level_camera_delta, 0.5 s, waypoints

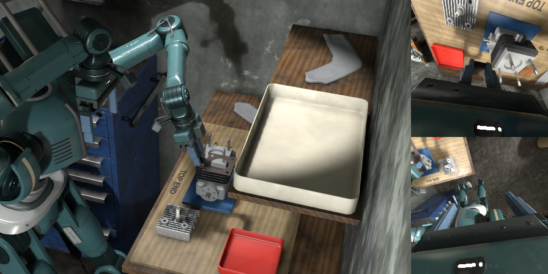R -209 713 1007, 0 100 0, -29 0 -96, 110. L 11 1019 1267, 32 94 -9, 28 0 96, 25. Base. Camera 1240, 2 60 80, 100 -3 0

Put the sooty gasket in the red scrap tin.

R500500500500500500500 L577598363497500494496 B500500500
